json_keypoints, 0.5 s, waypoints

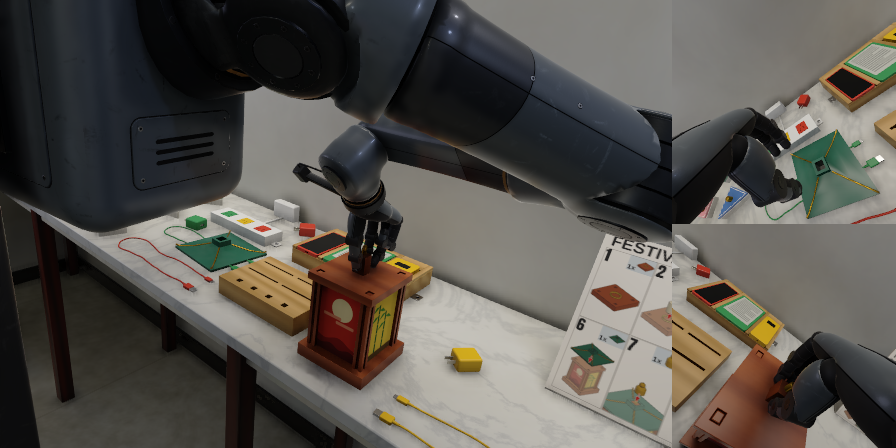R 458 -112 192, 3 3 -100, 100 -9 3, 18, tips 17 23 124, 24 58 125, 6 58 125, -14 43 56. L 555 373 203, -1 0 -100, -100 6 1, 44, tips 16 -17 124, 26 -78 125, 6 -78 125, -13 -40 66. Base. Camera -208 -432 537, 81 47 -36, 53 -84 10
{"right": {"points": [453.6, -115.3, 312.2, 438.6, -109.8, 191.8, 476.7, -113.3, 192.9], "thumb": [16.6, 23.0, 123.8], "index": [24.4, 57.7, 125.2], "middle": [5.6, 57.9, 124.9], "ring": [-13.6, 43.0, 56.3]}, "left": {"points": [556.2, 372.4, 322.7, 522.9, 374.9, 203.0, 587.1, 371.0, 202.4], "thumb": [16.3, -16.7, 123.9], "index": [26.3, -77.6, 125.1], "middle": [5.6, -77.6, 124.7], "ring": [-13.1, -40.3, 66.2]}, "base": [0.0, 0.0, 0.000]}

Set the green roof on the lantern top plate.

{"right": {"points": [454.4, -115.4, 341.5, 431.2, -108.9, 220.8, 485.3, -114.5, 222.4], "thumb": [16.6, 20.0, 123.8], "index": [25.5, 70.7, 125.1], "middle": [5.6, 70.0, 124.9], "ring": [-13.5, 41.4, 62.6]}, "left": {"points": [589.2, 359.7, 224.2, 555.2, 366.3, 104.4, 622.0, 354.0, 104.0], "thumb": [16.3, -15.3, 123.8], "index": [26.2, -78.5, 125.1], "middle": [5.6, -78.5, 124.7], "ring": [-13.3, -40.5, 66.1]}}
